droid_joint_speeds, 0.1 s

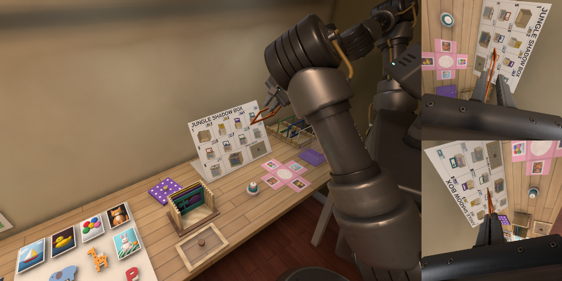R joints -16 146 60 139 -57 16 120, 427 -211 376, 58 9 -81, -79 32 -52, 1. L joints 142 -10 -93 92 -69 18 88, 456 -135 383, 48 -21 -85, 79 -33 53, 18. Torso joints 661. Base. Camera 202 577 721, 50 -67 -55, -82 -57 -5

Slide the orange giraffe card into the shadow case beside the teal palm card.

[0.00, 0.00, 0.00, 0.00, 0.00, 0.00, -0.01, 1.00, -0.01, 0.01, 0.00, 0.01, 0.00, -0.01, 0.00, 1.00, 0.000, 0.000, 0.000, 0.00]
